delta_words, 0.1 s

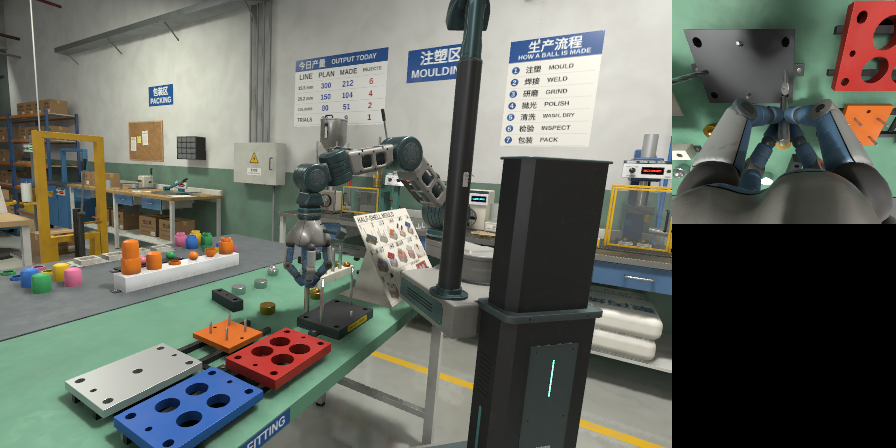R -61 284 918, 0 100 1, -98 0 -21, 7, tips 0 -13 155, 13 0 155, 0 13 155, -13 0 155. Base. Camera 1207, 1 15 99, 100 -5 0

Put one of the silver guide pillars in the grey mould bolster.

R down 1 near 2 tipaway 0 close 7t500517490i473500483m500473483r527500483 B500500500
